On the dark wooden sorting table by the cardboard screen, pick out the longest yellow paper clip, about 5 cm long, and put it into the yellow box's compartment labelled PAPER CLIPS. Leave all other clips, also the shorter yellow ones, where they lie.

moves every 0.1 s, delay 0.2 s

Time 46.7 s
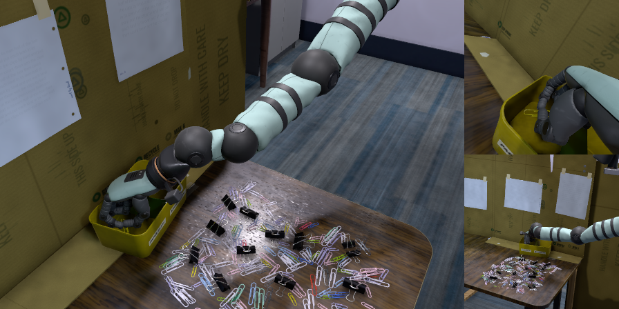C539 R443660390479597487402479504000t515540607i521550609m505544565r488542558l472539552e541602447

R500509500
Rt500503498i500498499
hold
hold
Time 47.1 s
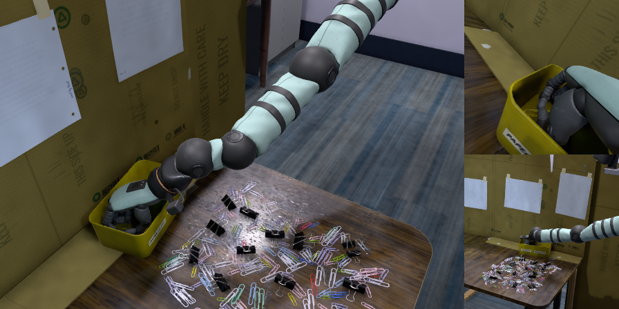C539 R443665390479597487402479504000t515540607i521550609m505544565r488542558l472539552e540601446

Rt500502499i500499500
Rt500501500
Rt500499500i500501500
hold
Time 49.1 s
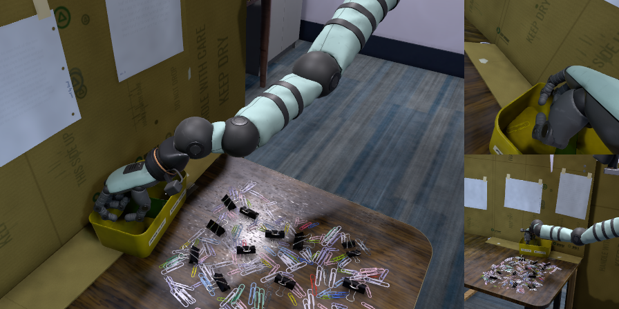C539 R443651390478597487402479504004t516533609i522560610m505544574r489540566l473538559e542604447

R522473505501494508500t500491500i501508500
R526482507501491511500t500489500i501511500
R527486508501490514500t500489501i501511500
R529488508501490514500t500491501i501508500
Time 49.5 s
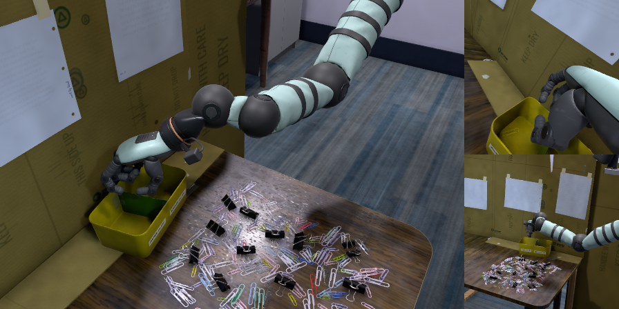C539 R451635391471595485404471498013t516527609i523566610m505544574r489540566l473538559e548611448

R532489508501490514500t500495500
R533490508501489515500t500498499
R534491509501489515500
R532491509500490513500
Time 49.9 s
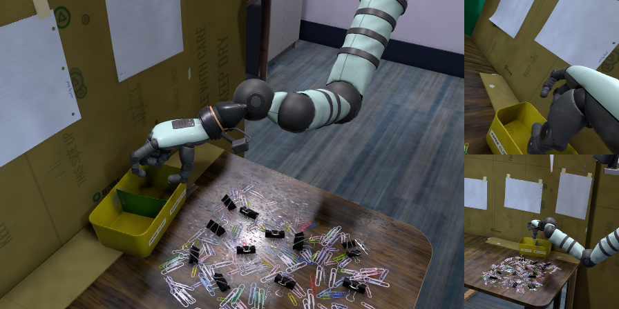C539 R464629395454587480415451483028t515517609i524576610m505544574r489540566l473538559e560627457

R529492507500491512500
R521495505500493510500
R514497504500496506500
R507498502500498503500
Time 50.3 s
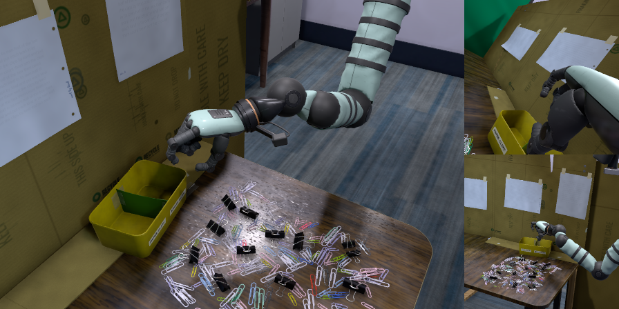C539 R477625398442577474429436471028t516517608i524576610m505544574r489540566l473538559e572639470

hold
hold
hold
hold
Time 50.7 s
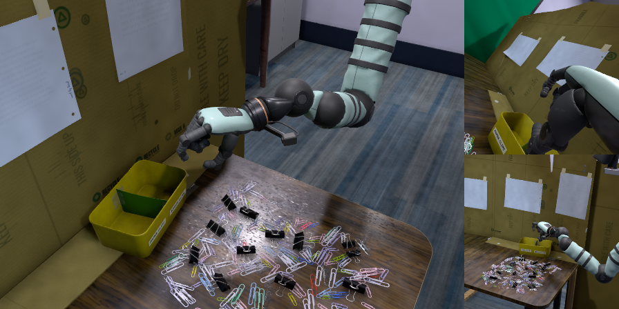C539 R479624399439574472432433469028t516517608i524576610m505544574r489540566l473538559e575642475

hold
hold
hold
hold
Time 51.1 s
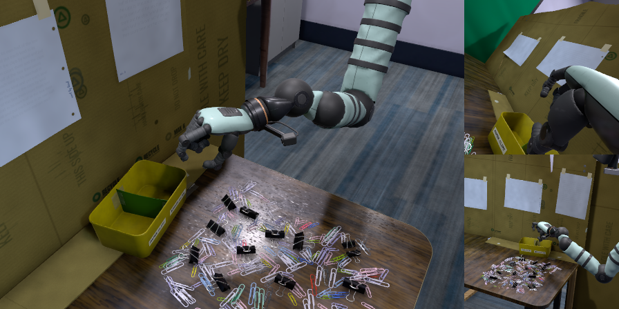C539 R479624399439574472432433469028t516517608i524576610m505544574r489540566l473538559e575642475

hold
hold
hold
hold
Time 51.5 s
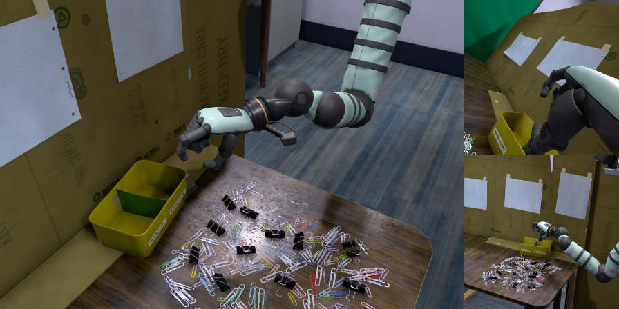C539 R479624399439574472432433469028t516517608i524576610m505544574r489540566l473538559e575642475

done
